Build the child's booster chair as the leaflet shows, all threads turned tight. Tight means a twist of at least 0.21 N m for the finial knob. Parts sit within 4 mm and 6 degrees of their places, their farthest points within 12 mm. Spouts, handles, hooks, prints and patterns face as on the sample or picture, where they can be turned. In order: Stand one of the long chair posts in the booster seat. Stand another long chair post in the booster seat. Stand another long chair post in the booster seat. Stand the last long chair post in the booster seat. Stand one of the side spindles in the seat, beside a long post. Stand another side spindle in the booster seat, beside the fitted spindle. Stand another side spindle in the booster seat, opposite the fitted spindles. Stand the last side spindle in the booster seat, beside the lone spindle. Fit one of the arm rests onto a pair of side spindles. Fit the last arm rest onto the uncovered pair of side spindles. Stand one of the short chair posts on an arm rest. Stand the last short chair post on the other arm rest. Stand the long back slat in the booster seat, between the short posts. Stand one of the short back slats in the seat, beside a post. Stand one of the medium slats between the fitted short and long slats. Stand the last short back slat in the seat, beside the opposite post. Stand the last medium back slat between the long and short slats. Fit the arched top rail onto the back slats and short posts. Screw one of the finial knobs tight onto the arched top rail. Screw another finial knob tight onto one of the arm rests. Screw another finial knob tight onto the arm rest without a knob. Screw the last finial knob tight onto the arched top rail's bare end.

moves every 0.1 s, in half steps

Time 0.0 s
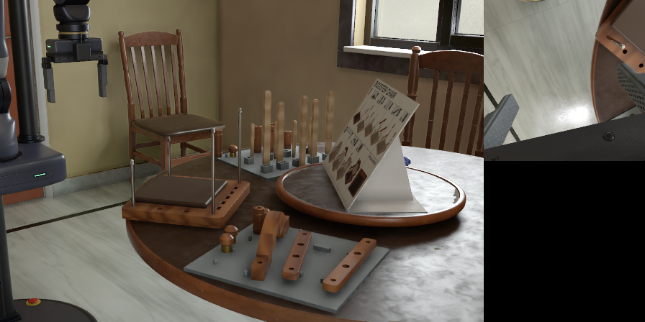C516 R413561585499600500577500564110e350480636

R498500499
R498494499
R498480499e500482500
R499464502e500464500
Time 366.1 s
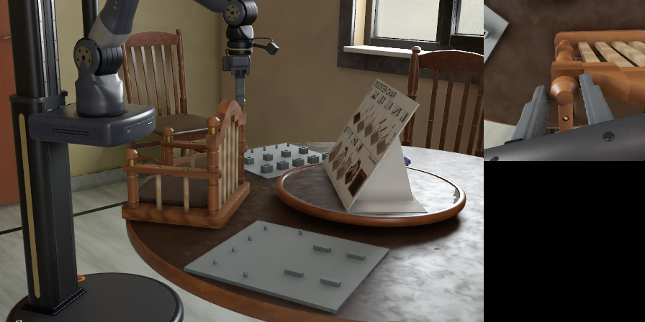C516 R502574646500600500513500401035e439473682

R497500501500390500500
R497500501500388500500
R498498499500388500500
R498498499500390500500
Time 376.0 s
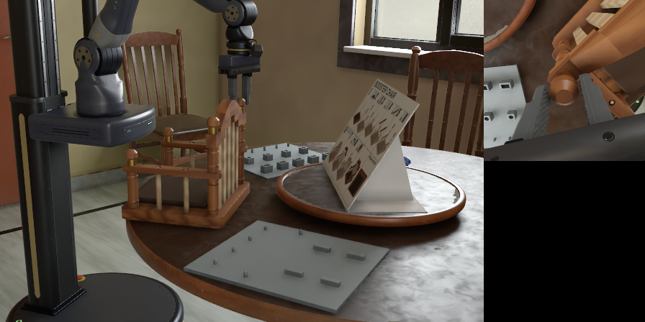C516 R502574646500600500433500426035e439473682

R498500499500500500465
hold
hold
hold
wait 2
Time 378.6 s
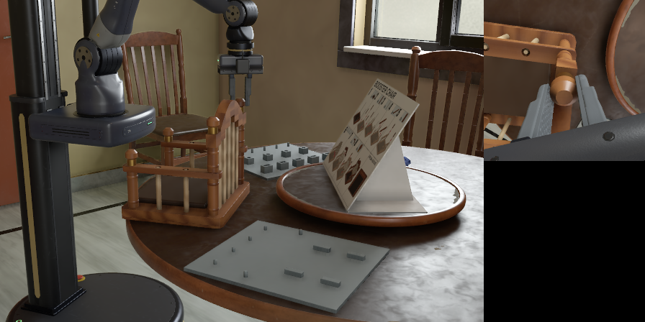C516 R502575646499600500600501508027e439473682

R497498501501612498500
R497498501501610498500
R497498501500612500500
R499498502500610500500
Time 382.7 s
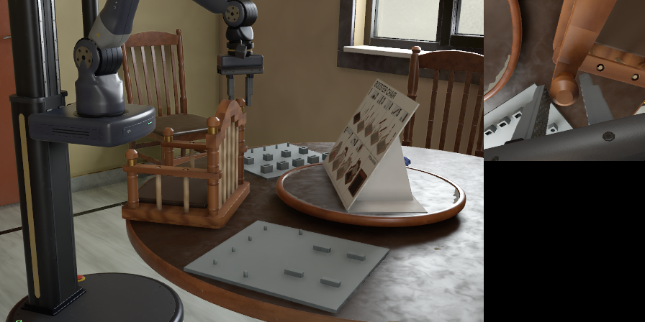C516 R502575646500600500409500458035e439473682

R498498499500436500500
hold
hold
R497500501500500500465
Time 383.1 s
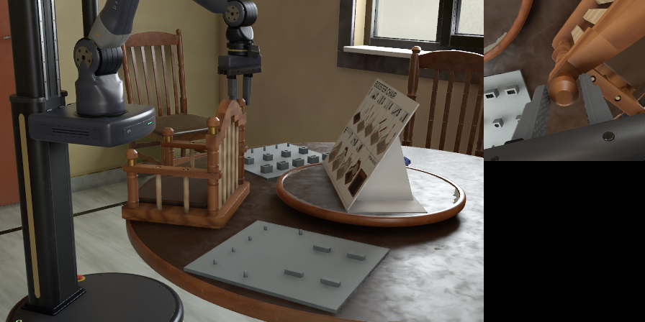C516 R502575646500600500425500434035e439473682

hold
hold
hold
hold
hold
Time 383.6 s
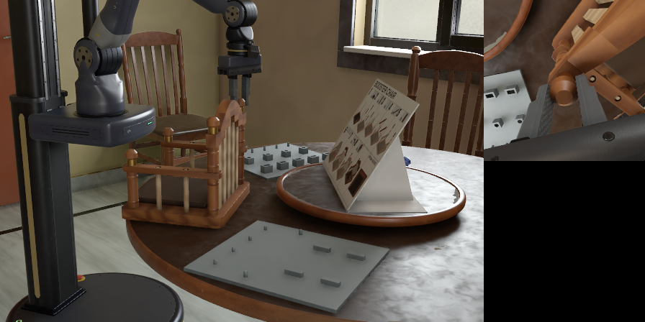C516 R502575646500600500425500434027e439473682

R498498499500546500500
R498498499500590500500
R498498499500604500500
R498498499500604500500
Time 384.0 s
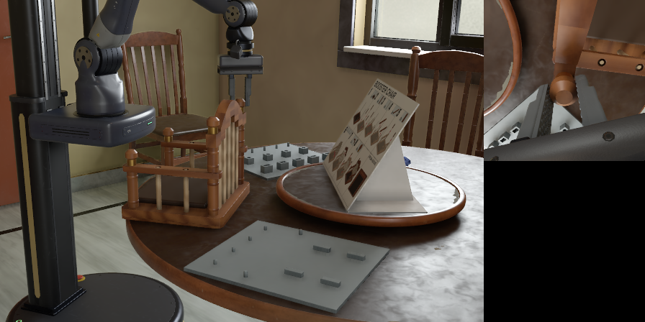C516 R502575646499600500400499491027e439473682

R498498499500604500500
R497498501500606500500
R497498501500608500500
R497498501500606500500
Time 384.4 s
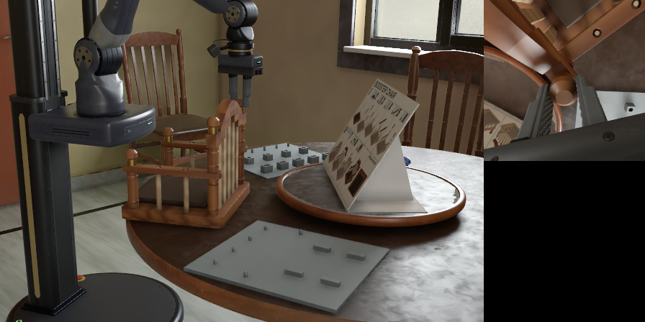C516 R502575646499600500424499565027e440473682

R497498501500606500500
R497498501500606500500
R497498501500606500500
R497498501500606500500
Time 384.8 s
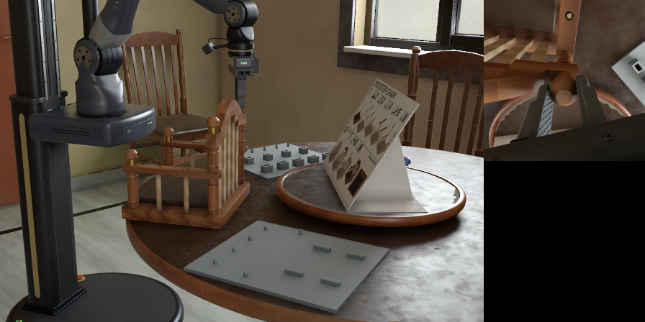C516 R502575646499600500494500600027e440473682

R497498501500604500500
R497498501500606500500
R497498501500606500500
R497498501500606500500
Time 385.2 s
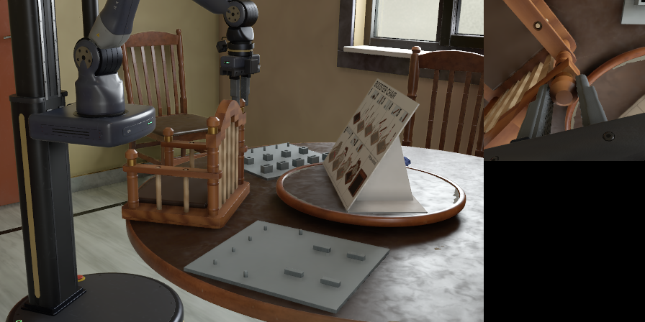C516 R502575646499600500566500575027e440473682

R496498502500604500500
R496498502500606500500
R496498502500606500500
R496498502500608500500
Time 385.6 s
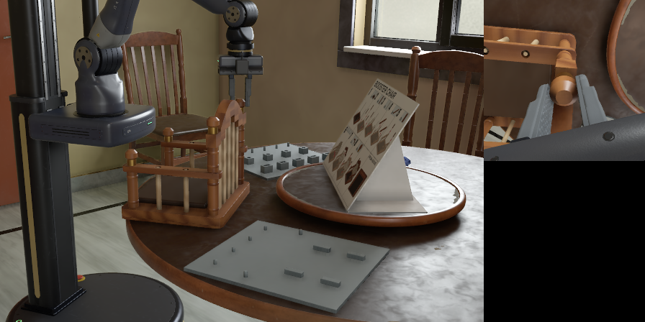C516 R502575646499600500600501505027e440473682

R496498502500606500500
R499498502500606500500
R499498502500606500500
R499498502500604500500
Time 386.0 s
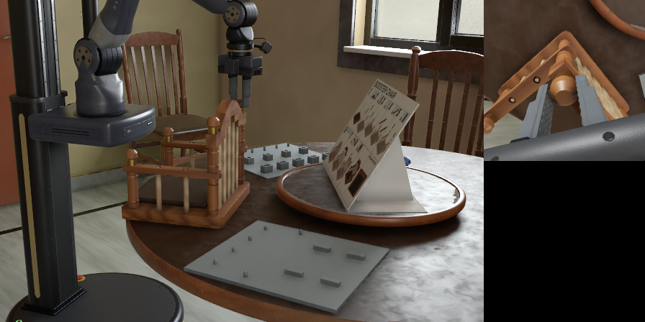C516 R502575646499600500573501432027e440473682

R499498502500606500500
R499498502500606500500
R499498502500606500500
R497498501500600500500
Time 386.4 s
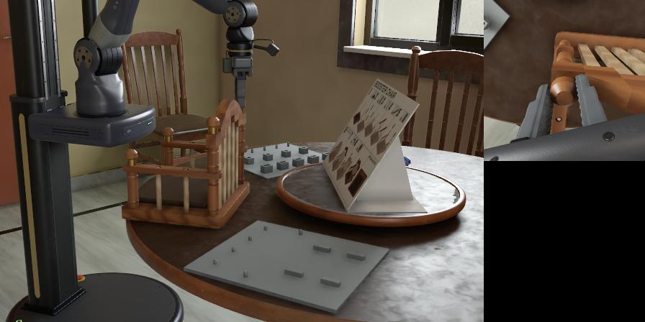C516 R502575646499600500505500400027e440473682

R497498501500566500500
hold
hold
hold
R497498501500504500510
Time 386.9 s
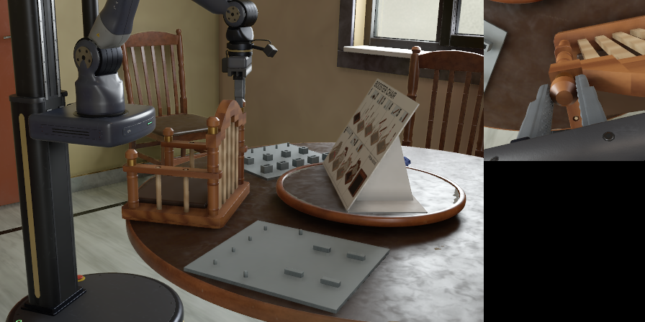C516 R502575646499600500487500401027e440473682

R497498501500504500509
hold
hold
hold
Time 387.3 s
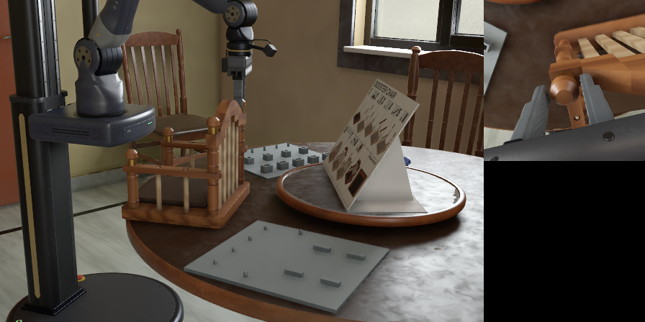C516 R502575646499600500485500401036e440473682

hold
R500486500
R497468501
R494450501
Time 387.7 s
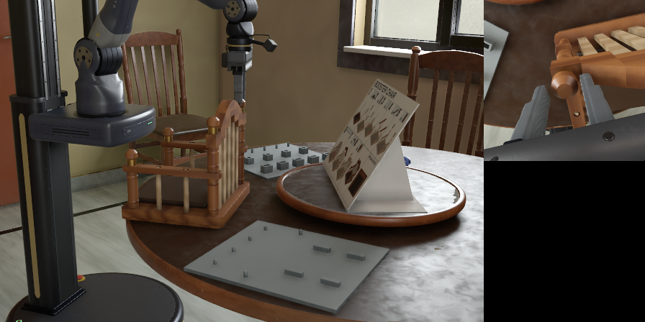C516 R502571646499600500485500401036e438472683

R491438504500500500524
R474432515
R455432527
R440436533
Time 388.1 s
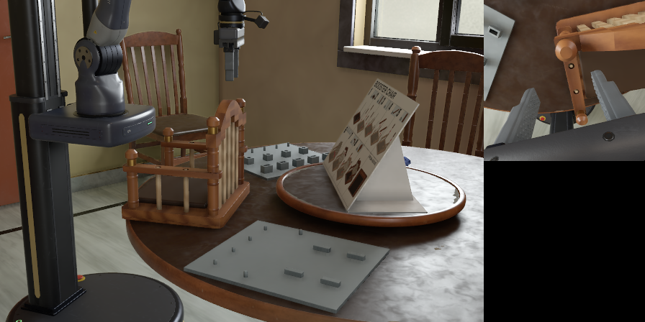C516 R495556650500600500485500401060e430467688

R432444538
R431448540500500500500
R435452537
R446464530
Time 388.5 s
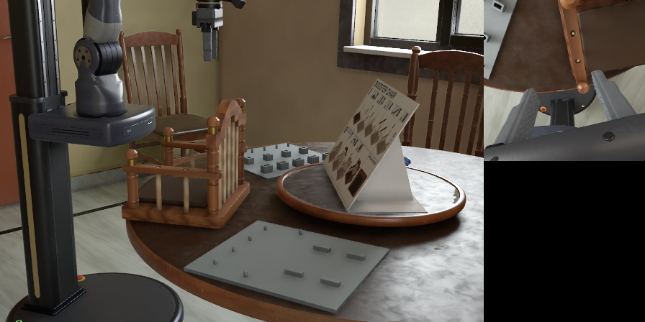C516 R481545658500600500485500401060e414460698

R458478523
R473496514
R486508508
R494508501
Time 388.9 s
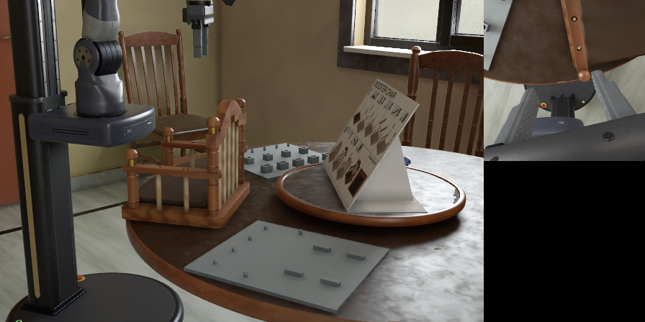C516 R476545661500600500485500401060e407459701

hold
hold
hold
hold
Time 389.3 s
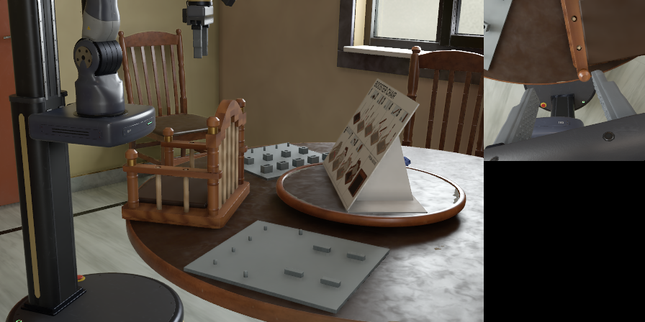C516 R476545661500600500485500401060e407459701

hold
R500500500
hold
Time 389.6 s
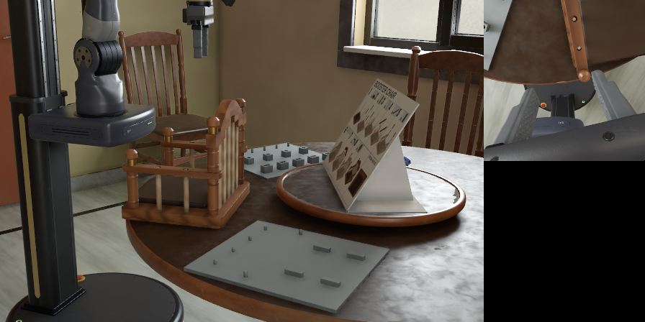C516 R476545661500600500485500401060e407459701

hold
hold
hold
hold
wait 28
done
